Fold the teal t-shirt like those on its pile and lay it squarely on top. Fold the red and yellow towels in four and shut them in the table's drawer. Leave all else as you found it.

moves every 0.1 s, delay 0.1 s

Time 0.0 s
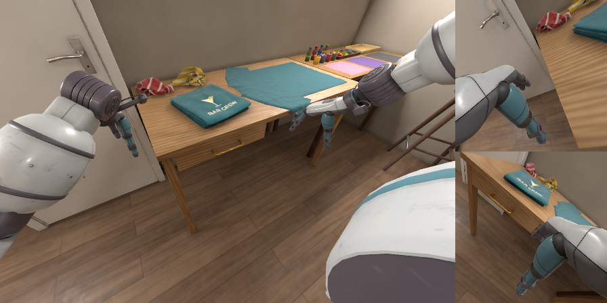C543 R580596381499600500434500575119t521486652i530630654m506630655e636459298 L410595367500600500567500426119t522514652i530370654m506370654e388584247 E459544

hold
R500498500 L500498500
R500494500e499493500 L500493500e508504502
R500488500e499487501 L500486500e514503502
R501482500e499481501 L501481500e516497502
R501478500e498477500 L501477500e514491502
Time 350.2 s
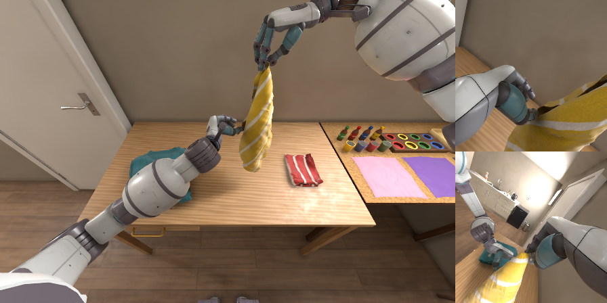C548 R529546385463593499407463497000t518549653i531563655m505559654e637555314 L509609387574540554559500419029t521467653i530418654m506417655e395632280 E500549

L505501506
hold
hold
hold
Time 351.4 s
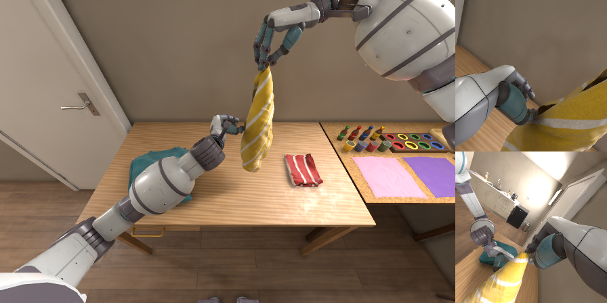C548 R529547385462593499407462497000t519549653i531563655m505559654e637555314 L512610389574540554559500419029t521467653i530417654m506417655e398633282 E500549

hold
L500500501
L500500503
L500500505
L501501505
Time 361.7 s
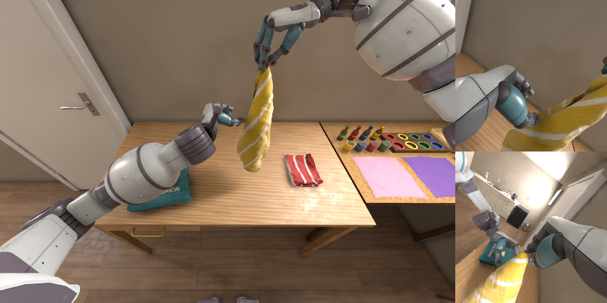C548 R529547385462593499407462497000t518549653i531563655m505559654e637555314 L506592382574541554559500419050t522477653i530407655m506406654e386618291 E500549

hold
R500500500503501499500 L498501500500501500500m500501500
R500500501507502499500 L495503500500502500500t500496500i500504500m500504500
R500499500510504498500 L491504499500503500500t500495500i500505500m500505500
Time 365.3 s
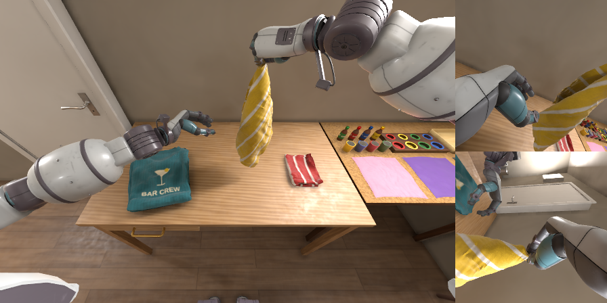C548 R529546392495556583403479508000t519550653i531563655m505560655e651555297 L482604380587544524526500404040t521472653i530412654m506412654e351591273 E500549

hold
hold
hold
hold
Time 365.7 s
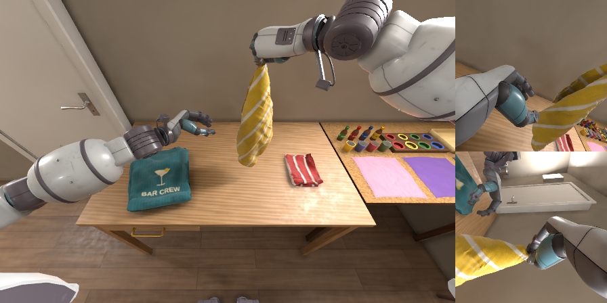C548 R529546392495556583403479508000t519550653i531563655m505560655e651555297 L482604380587544524526500404040t521472653i530412654m506412654e351591273 E500549

hold
hold
hold
hold
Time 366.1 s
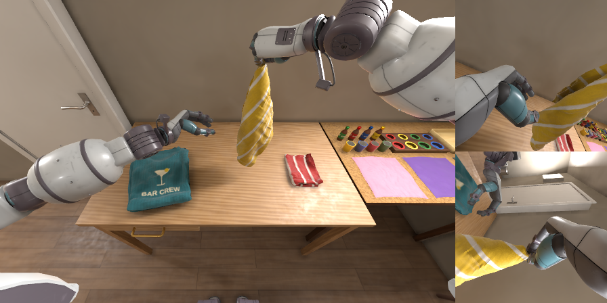C548 R529546392495556583403479508000t519550653i531563655m505560655e651555297 L482604380587544524526500404040t521472653i530412654m506412654e351591273 E500549

hold
hold
hold
hold
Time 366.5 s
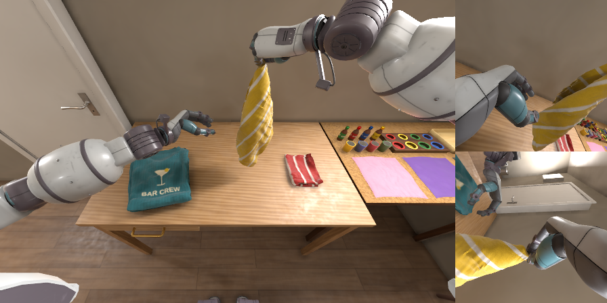C548 R529546392495556583403479508000t519550653i531563655m505560655e651555297 L482604380587544524526500404040t521472653i530412654m506412654e351591273 E500549

hold
hold
hold
hold
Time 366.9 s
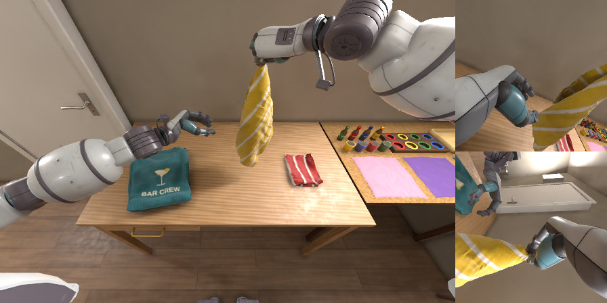C548 R529546392495556583403479508000t519550653i531563655m505560655e651555297 L482604380587544524526500404040t521472653i530412654m506412654e351591273 E500549

hold
hold
hold
hold
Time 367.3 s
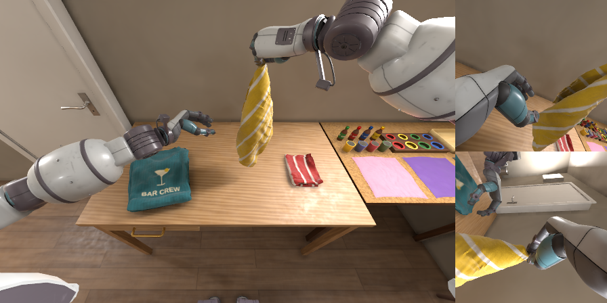C548 R529546392495556583403479508000t519550653i531563655m505560655e651555297 L482604380587544524526500404040t521472653i530412654m506412654e351591273 E500549

hold
L500500501
L502500506500501500500t500497500i500503500m500503500
L504499512500503500500t500496500i500504500m500504500
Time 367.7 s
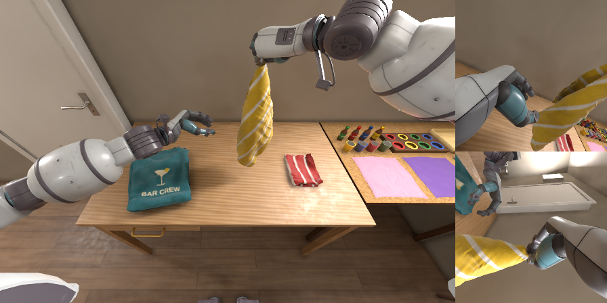C548 R529546392495556583403479508000t519550653i531563655m505560655e651555297 L482604380587544524526500404040t521472653i530412654m506412654e351591273 E500549

L507499517500503499500i500504500m500504500
L508499519500503499500t500497500i500504500m500504500
L510500521500504500500t500497500i500504500m500503500
L512499521501504500500t500498500i500501500m500501500e509493523
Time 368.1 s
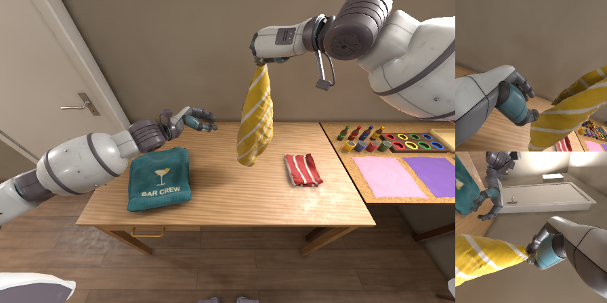C548 R529546392495556583403479508000t519550653i531563655m505560655e651555297 L485603386588543520522500403031t522468653i530416654m506416654e353591278 E500549

L514499521501505499500t501489498i500506498m500503499e511493523
L515500520500505499500t500499500i500501500m500501500e512494523
L517499519500504499500t500497500i500503500m500501500e514496522
L519502516500503500500t500492498i500506499m500503499
